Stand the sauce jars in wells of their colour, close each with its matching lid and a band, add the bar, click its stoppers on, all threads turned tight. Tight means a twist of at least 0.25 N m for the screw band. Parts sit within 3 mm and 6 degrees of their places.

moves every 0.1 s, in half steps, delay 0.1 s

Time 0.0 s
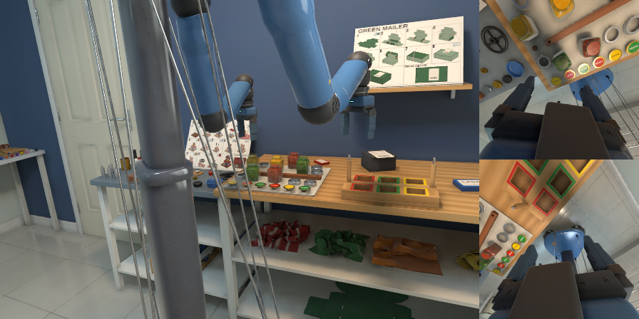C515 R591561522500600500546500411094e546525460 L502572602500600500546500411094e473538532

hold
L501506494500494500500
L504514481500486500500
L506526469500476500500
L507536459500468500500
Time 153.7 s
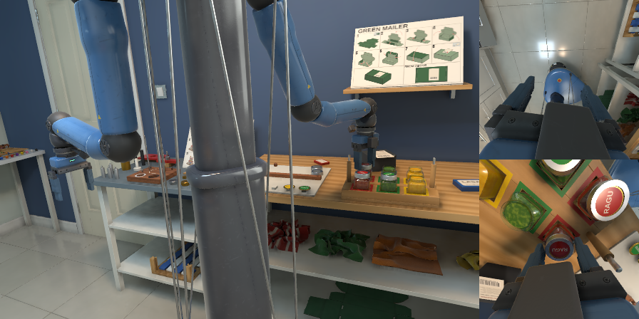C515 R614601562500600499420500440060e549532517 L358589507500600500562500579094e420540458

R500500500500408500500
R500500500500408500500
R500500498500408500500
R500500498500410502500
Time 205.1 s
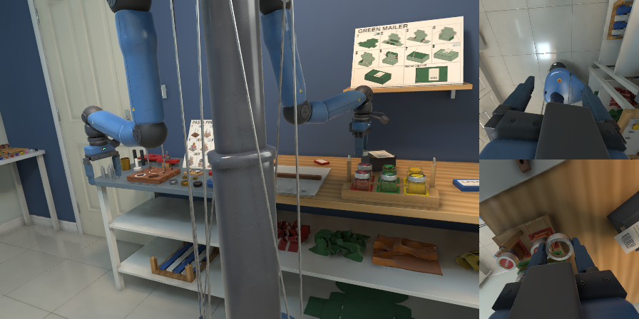C515 R617591575499600500554500584052e545538539 L368589543500600500563500577094e429540493

R556508427500454498500
R557512423500452498500
R552514427500454500500
R538510449500466500500
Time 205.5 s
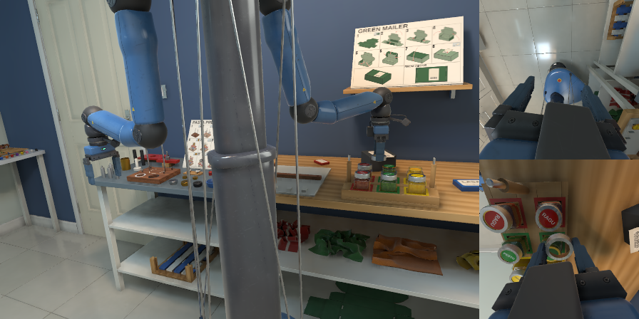C515 R629593559499600500523500597052e551537538 L368589543500600500563500577094e429540493

R523506469498480498500
R512502484498488498500
R505502491500494500500
hold
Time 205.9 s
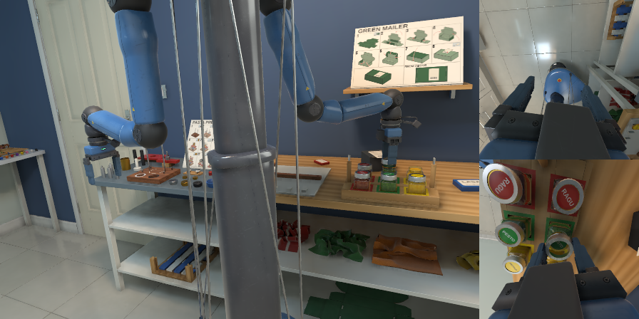C515 R633594553500600500508500600052e556536536 L368589543500600500563500577094e429540493

hold
hold
hold
hold
hold
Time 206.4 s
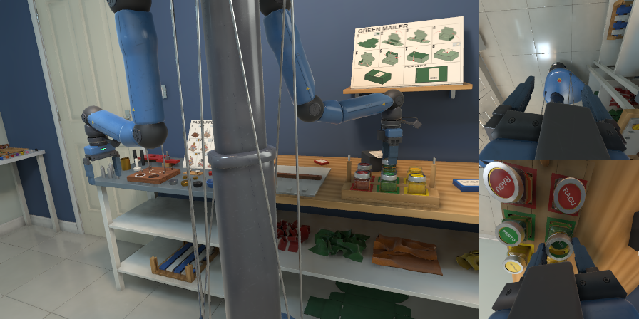C515 R633594553500600500508500600052e555536536 L368589543500600500563500577094e429540493

hold
R500502500
R500506500
R502508500
R502508500
R500508500
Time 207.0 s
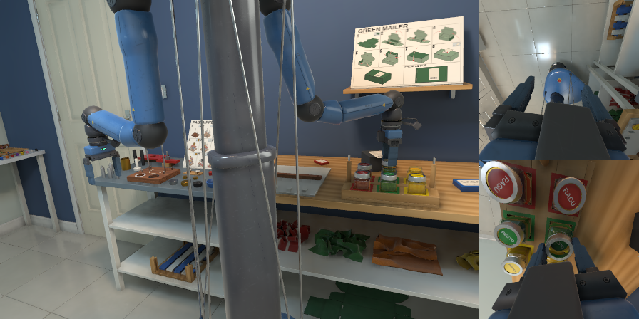C515 R633596553499600500508500600052e556536536 L368589543500600500563500577094e429540493

R500510500
R500510500
R500508500
R500508500
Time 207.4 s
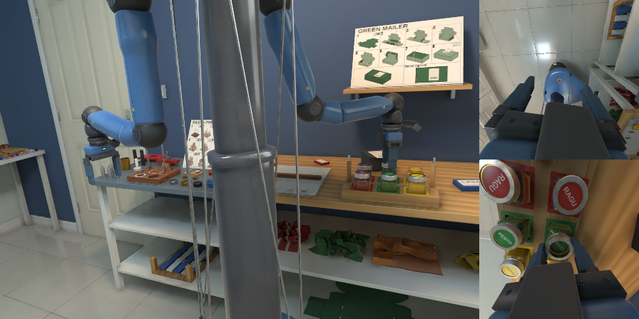C515 R634598553499600500508500600052e556535536 L368589543500600500563500577094e429540493

R500508500
R500506500
hold
hold
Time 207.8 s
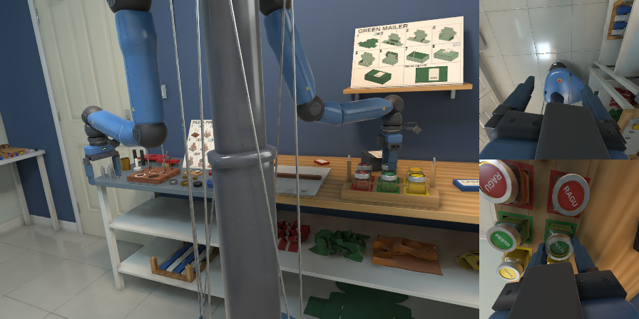C515 R634599553500600500508500600052e556535536 L368589543500600500563500577094e429540493

R500502500500526500500
R500502500500558500500
R500502500500582500500
R500502500500598500500
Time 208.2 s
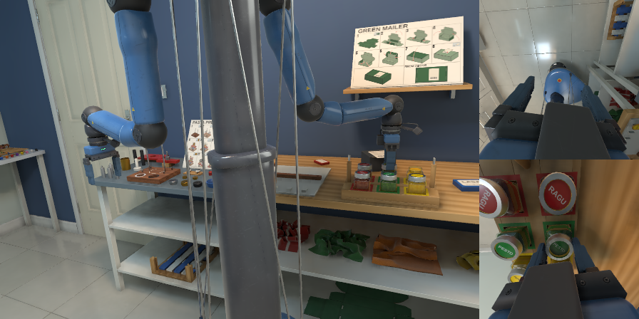C515 R634600553500600500545500590052e556535536 L368589543500600500563500577094e429540493

R500502500500604500500
R500502500500606500500
R500502500500606500500
R500502500500606500500
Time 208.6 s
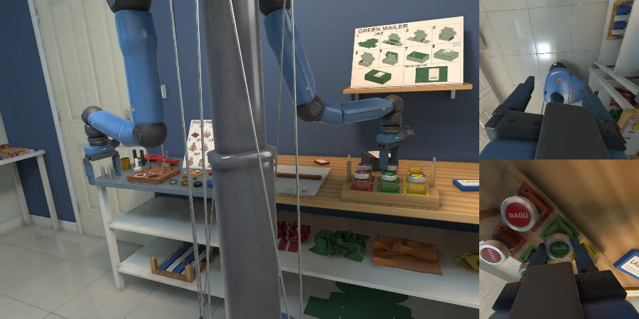C515 R634600553500600500595500530052e556536536 L368589543500600500563500577094e429540493

R500502500500606500500
R500502500500606500500
R500502500500606500500
R500502500500606500500
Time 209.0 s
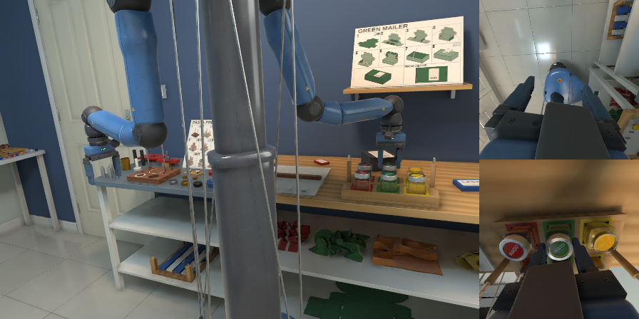C515 R634600553500600500592500460052e556536536 L368589543500600500563500577094e429540493

R500502500500606500500
R500502500500606500500
R500502500500604502500
R500502500500604502500
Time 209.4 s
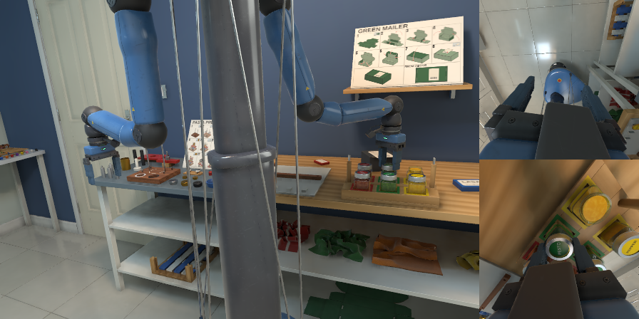C515 R634600553500600500524500403052e556536536 L368589543500600500563500577094e429540493

R500502500500606500500
R500504500500606500500
R500504500500606500500
R500504500500606500500
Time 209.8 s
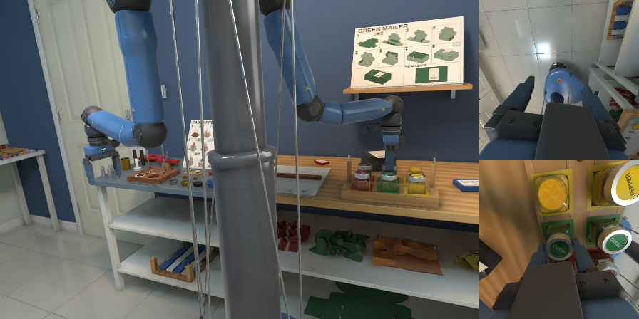C515 R634600553500600500455500411052e556536536 L368589543500600500563500577094e429540493

R500504500500606500500
R500504500500606500500
R500504500500606500500
R500504500500604500500
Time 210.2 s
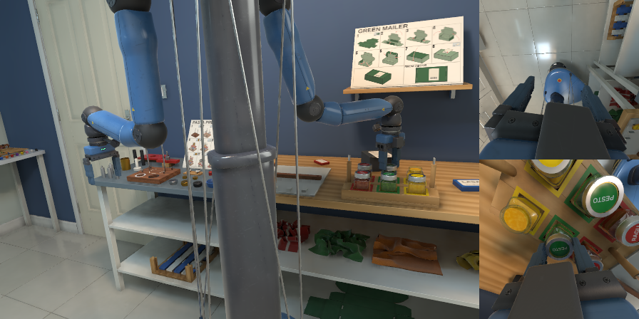C515 R634600553500600500402500482052e556536536 L368589543500600500563500577094e429540493

R500504500500604500500
R500504500500606500500
R500504500500606500500
R500504500500602500500
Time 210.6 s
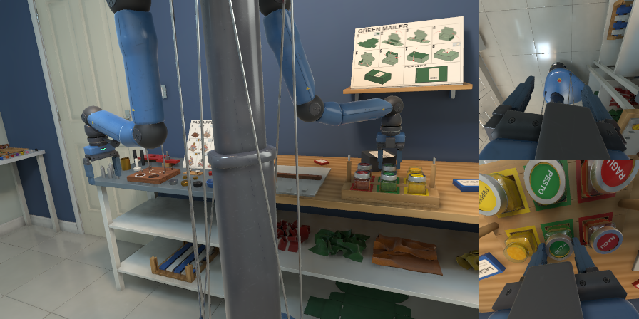C515 R634600553500600500413500550052e556535536 L368589543500600500563500577094e429540493

R500504500500588500500
R500504500500568500510
R500504500500538500508
R500502500500514500500
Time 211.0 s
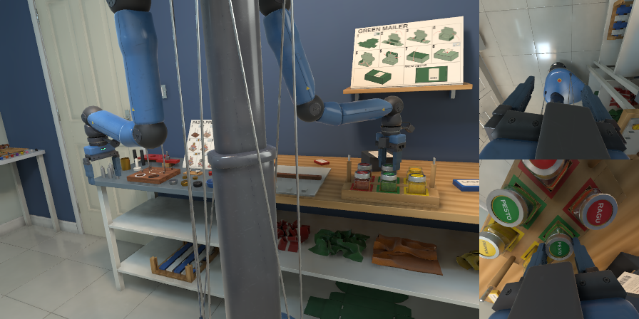C515 R633601553500600500458500591057e556535536 L368589543500600500563500577094e429540493

R500502500
R500500500500494500500
R500500500502466500500
R500498500502436500500
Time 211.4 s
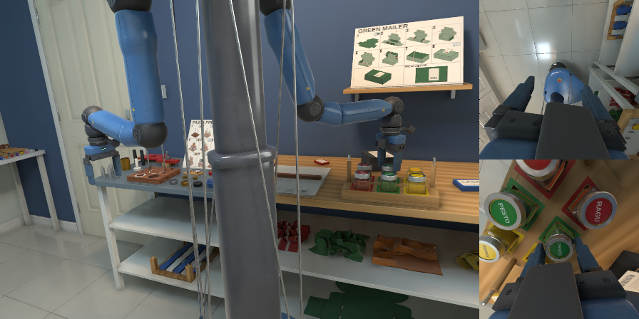C515 R633601553500600500454500589060e556536536 L368588543500600500563500577094e429540493

R500498500500418500500
R500500500500410500500
R500500500500408500500
R502500500500408500500
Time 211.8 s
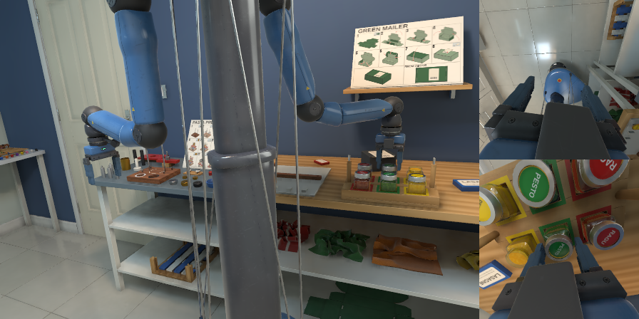C515 R633601553500600500407500536060e556536536 L368589543500600500563500577094e429540493

R500500500500408500500
R500498500500408500500
R500498500500408500500
R500500500500408500500
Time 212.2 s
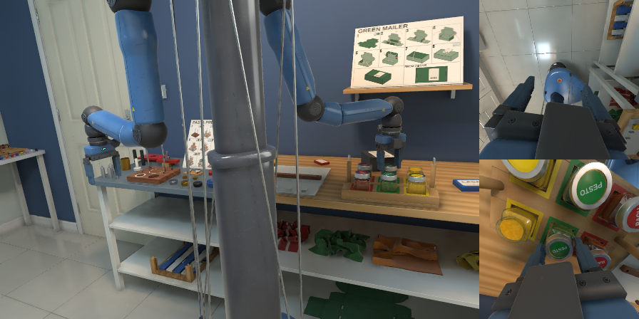C515 R634601553500600500403500475060e556535536 L368589543500600500563500577094e429540493

R500500500500408500500
R500500500502408500500
R500500500502408500500
R500500498500410500500
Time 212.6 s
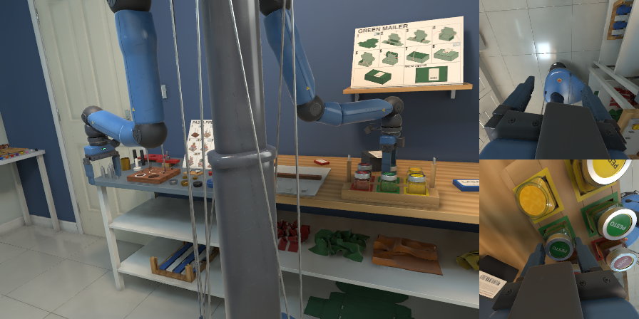C515 R634601553500600500443500418060e556535536 L368589543500600500563500577094e429540493

R500500498500414500500
R500500500500426500500
R500500500500456500500
hold
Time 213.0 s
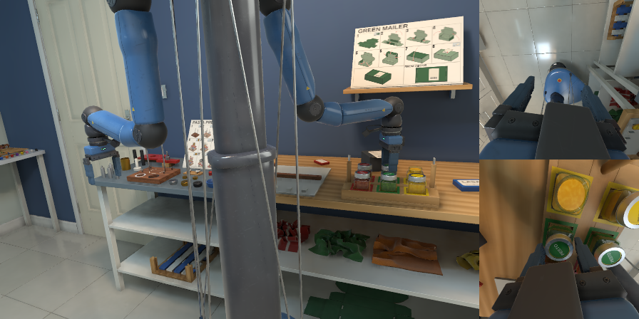C515 R634601553500600500499500400060e556535536 L368589543500600500563500577094e429540493

R500498500500498500500
R500498500500500500483
hold
hold
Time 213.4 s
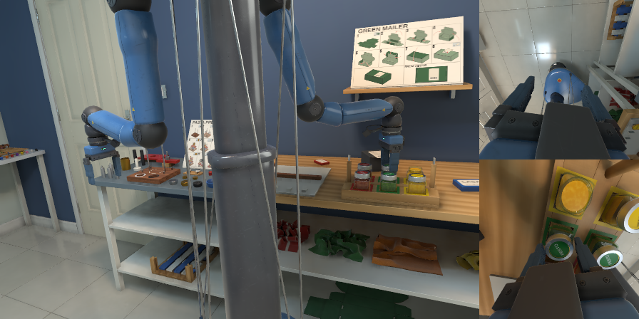C515 R634601553500600500502500400060e556535536 L368589543500600500563500577094e429540493

hold
hold
R500500500
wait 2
R500500500500528500500
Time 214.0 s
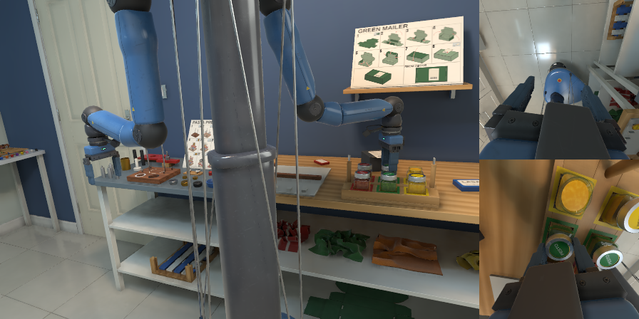C515 R634601553500600500502500400052e556535536 L368589543500600500563500577094e429540493

R500500500500558500500
R500500500500576500500
R500500500500588500500
R500500500500594500500
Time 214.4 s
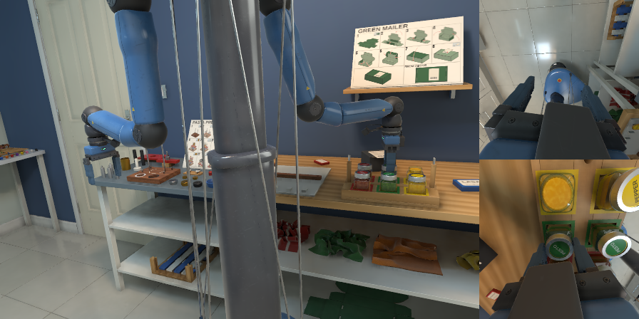C515 R634601553500600500465500406052e556535536 L368589543500600500563500577094e429540493

R500500500500596500500
R500500500500596500500
R500500500500596500500
R500500500500596500500
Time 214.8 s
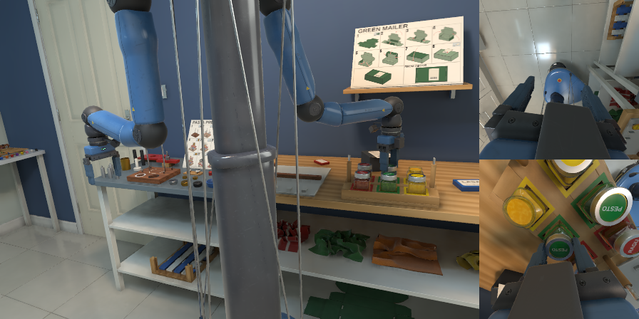C515 R634601553500600500411500454052e556536536 L368589543500600500563500577094e429540493

R500500500500592500500
R500500500500572500500
R500500500500552500500
R500500500500536502500
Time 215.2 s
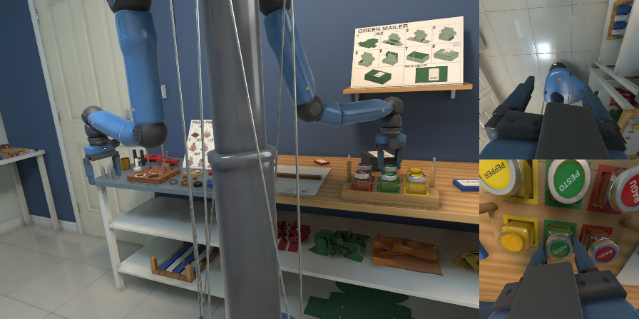C515 R634601553500600500402500518052e556536536 L368589543500600500563500577094e429540493

R500500500500526502500
R498500500500522500500
R498500500500522500500
R498500500500522502500
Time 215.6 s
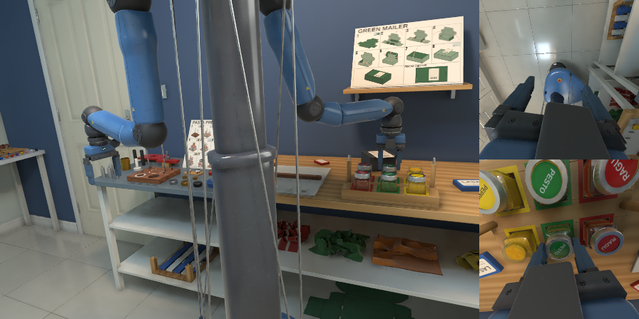C515 R634601553501600500409500542052e555536536 L368589543500600500563500577094e429540493

R498500500500522502500
R498500500500522500500
R498500500500522502500
R498500500500522502500
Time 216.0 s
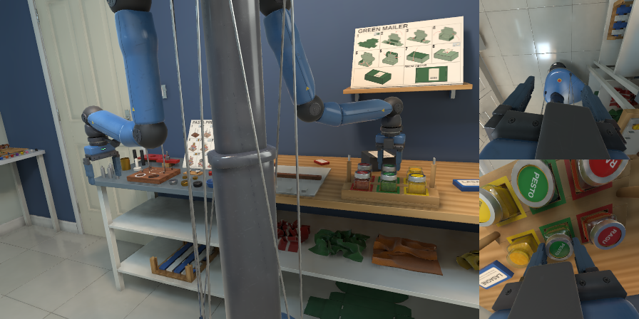C515 R634601553501600500417501555052e555536536 L368589543500600500563500577094e429540493

R498500498500522502500
R500498500500498500500
hold
hold
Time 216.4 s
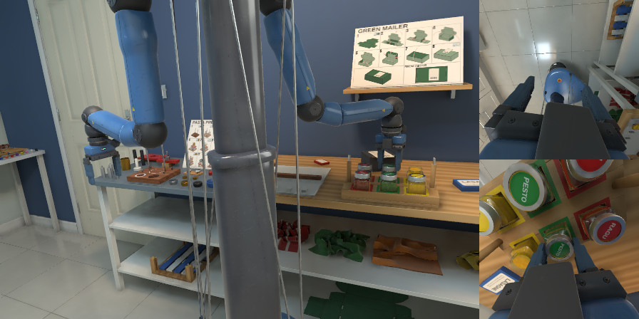C515 R634601553500600500421500561052e556535536 L368589543500600500563500577094e429540493

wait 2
R500498500500500500510
R500498500500500498508
hold
R500498500500500500500
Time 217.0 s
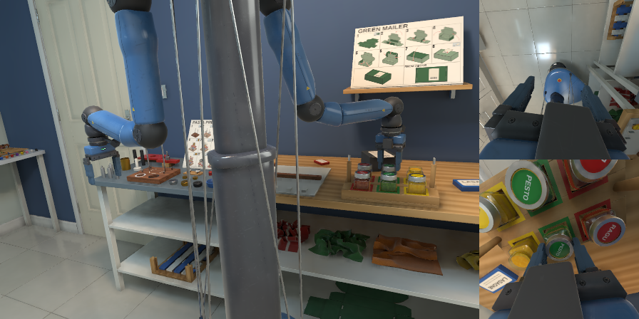C515 R634601553500600500420500561052e556536536 L368588543500600500563500577094e429540493

hold
R498486500
R494468503500498500500
R474466515500488500500
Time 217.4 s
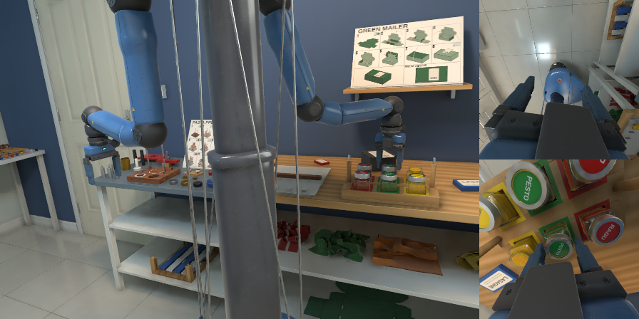C515 R634600553500600500420500561060e555536536 L368589543500600500563500577094e429540493

R449472532500476500500
R429478545500468500500
R416482552500462500496
R412482555500458500500
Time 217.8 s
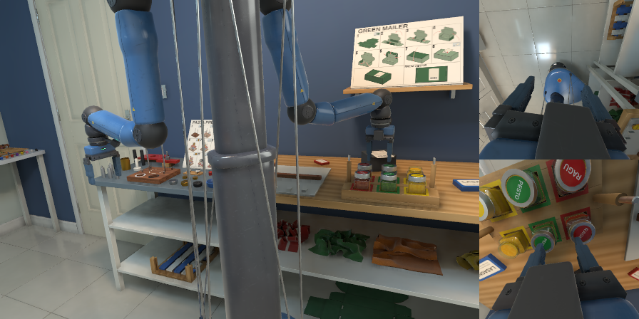C515 R621593561501600500410501544060e543538536 L368589543500600500563500577094e429540493

R412482557500458502500
R412482557500458502500
R412484555500458502500
R412484555500460502500
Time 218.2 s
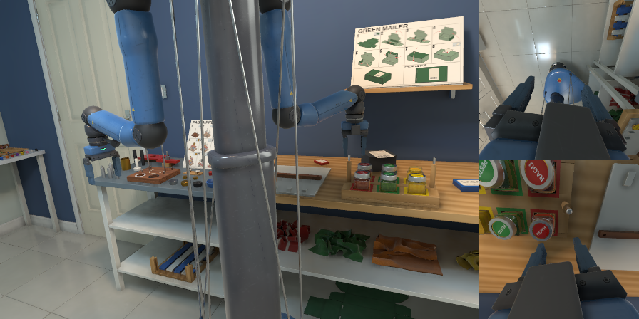C515 R601588573501600500401501512056e532540532 L368589543500600500563500577094e429540493

R412482557500460502500
R412482557502458500500
R410484555502458500500
R413488546500462502500
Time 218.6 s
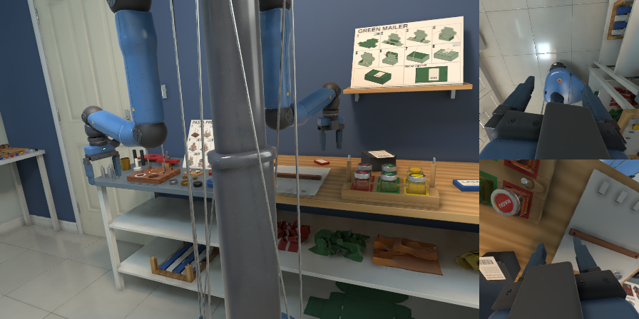C515 R584585584501600500401501484056e527540529 L368589543500600500563500577094e429540493

R422492535500466502500
R432498524500472502500
R444502517500476502500
R435508512500472502500
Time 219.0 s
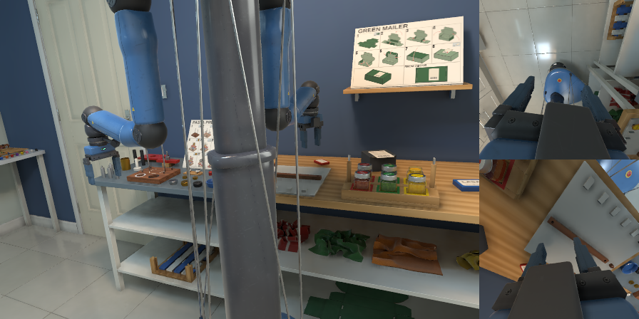C515 R566583592501600500409501459056e526539525 L368589543500600500563500577094e429540493

R414516508500466502500
R404526503500462500500
R399532498500460500500
R399534496500458502500
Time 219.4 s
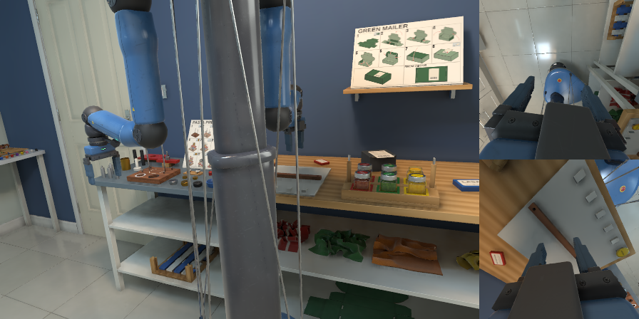C515 R546587594501600499424501434056e526538516 L368589543500600500563500577094e429540493

R399534496500458502500
R401536498500460502500
R399536498500460502500
R399534498500458502500
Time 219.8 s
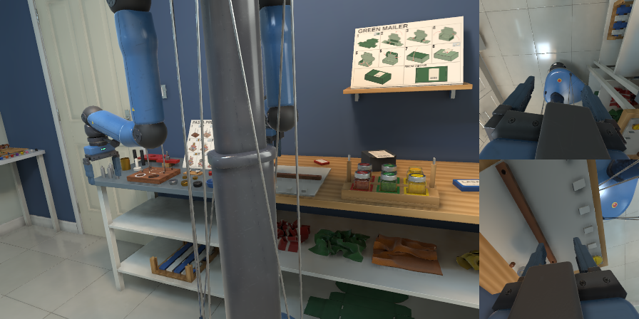C515 R526594593501600499446500416056e530538514 L368589543500600500563500577094e429540493

R399534498500458502500
R399534496500460502500
R399534498500460502500
R401534498500460502500
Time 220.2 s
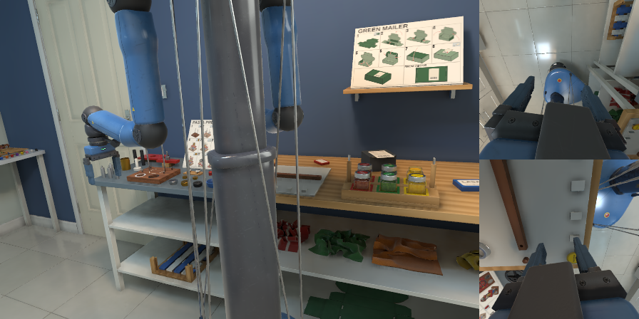C515 R501603592501600500479500402056e534539521 L368589543500600500563500577094e429540493

R403532499500462502500
R421526499500468502500
R446518500500478502500
R472508501500490502500
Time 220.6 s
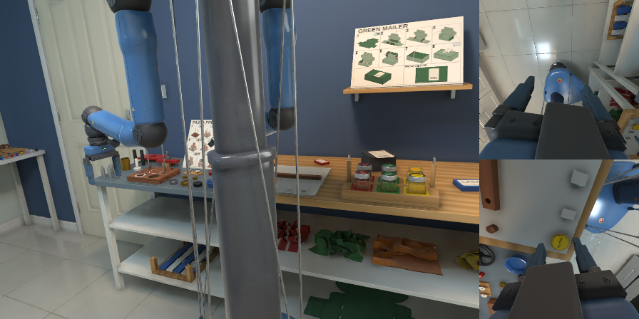C515 R483609591501600500505500400056e530540529 L368589543500600500563500577094e429540493

hold
R500500500
R500500500
hold
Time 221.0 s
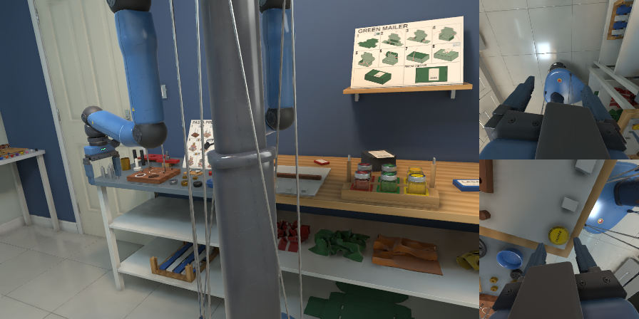C515 R480610591501600500508500400056e530540530 L368589543500600500563500577094e429540493

hold
hold
R504514500500498500500
R510528501498498502500
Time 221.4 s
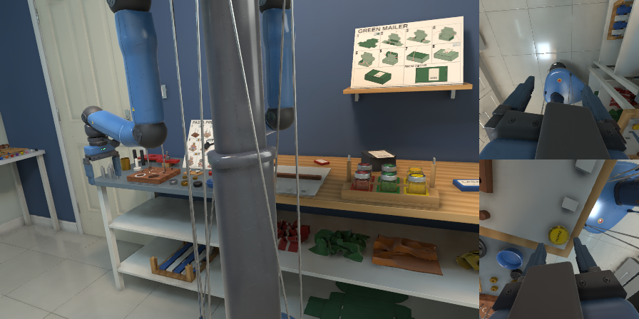C515 R480610591501600500508500400056e530540530 L368589543500600500563500577094e429540493

R512530501
R510526501
R506516499
hold
